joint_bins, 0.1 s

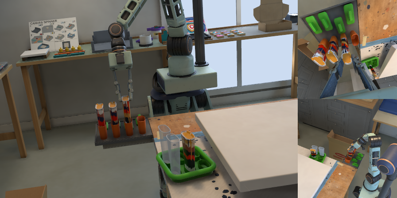R joints 33 11 -28 124 51 40 -95, 361 -325 167, 50 -3 -87, 5 100 0, 30. Torso joints 248. Base. Camera 1758 -414 632, -94 13 -33, 17 98 -10

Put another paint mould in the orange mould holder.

129 130 129 129 132 126 124 50 128 128 128 128
